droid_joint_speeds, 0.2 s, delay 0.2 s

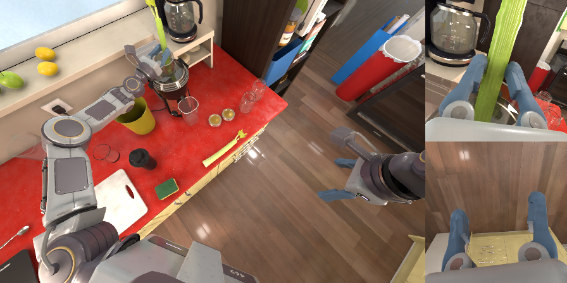R joints 168 29 42 107 70 -57 80, 337 -218 432, 8 4 -100, 95 -31 7, 72. L joints 98 48 41 58 -43 7 115, 647 368 361, 96 -22 16, -22 -97 0, 22. Torso joints 662. Base. Camera 213 18 759, 34 12 -93, 33 -94 0

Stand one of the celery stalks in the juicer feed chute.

[0.00, 0.00, 0.00, 0.00, 0.00, 0.00, 0.00, 0.00, -0.05, -0.02, 0.01, -0.04, -0.06, 0.01, -0.02, 0.39, 0.000, 0.000, 0.000, 0.00]
